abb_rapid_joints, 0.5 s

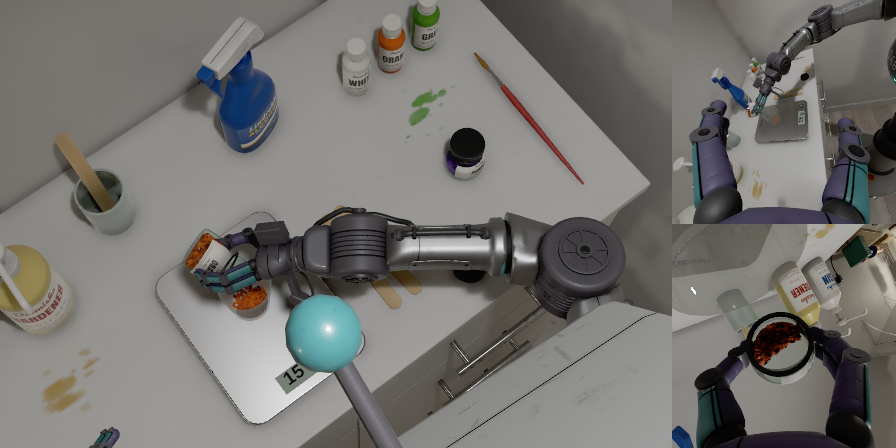R joints 81 33 96 87 -106 -22 -53, 487 -5 129, 59 72 -36, -57 69 45, 42, tips 0 -29 96, 8 23 97, -8 25 97. L joints 149 76 61 107 -23 -62 17, 292 170 318, 23 -89 -39, -90 -4 -43, 83, tips 0 50 96, 8 -49 97, -8 -49 97. Torso joints 304. Camera 99 83 1211, 30 -19 -94, -60 -80 -2
T_ROB_R: MoveAbsJ [80.6,32.5,96.1,86.6,-105.7,-21.9,-52.9], vmax, fine, tool0;
T_ROB_R: g_MoveTo 42.1;
T_ROB_R: Set_thumb [0.0,-29.2,96.1];
T_ROB_R: Set_index [7.6,23.5,96.6];
T_ROB_R: Set_middle [-7.6,25.0,96.8];
T_ROB_L: MoveAbsJ [149.1,75.6,61.2,107.4,-22.6,-62.3,16.8], vmax, fine, tool0;
T_ROB_L: g_MoveTo 83.2;
T_ROB_L: Set_thumb [0.0,50.0,96.0];
T_ROB_L: Set_index [7.6,-49.4,96.7];
T_ROB_L: Set_middle [-7.6,-49.4,96.7];
Set_torso [303.8];

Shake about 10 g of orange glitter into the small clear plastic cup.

T_ROB_R: MoveAbsJ [79.2,34.8,95.8,89.8,-111.0,-18.9,-49.4], vmax, fine, tool0;
T_ROB_R: g_MoveTo 27.2;
T_ROB_R: Set_thumb [0.0,-13.2,93.8];
T_ROB_R: Set_index [7.6,12.2,94.6];
T_ROB_R: Set_middle [-7.6,11.6,94.6];
T_ROB_L: MoveAbsJ [149.2,75.6,61.2,107.6,-22.7,-62.2,17.0], vmax, fine, tool0;
